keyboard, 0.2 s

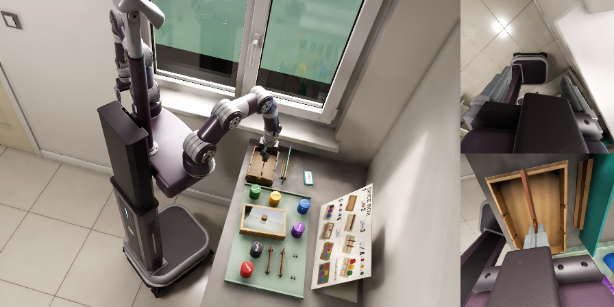R 309 1468 1174, 0 100 0, 97 0 -23, 4. L -387 1348 1419, 0 100 0, 87 0 49, 94. Base. Camera 1544, 7 77 63, 100 -9 0

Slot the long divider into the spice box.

R> x4
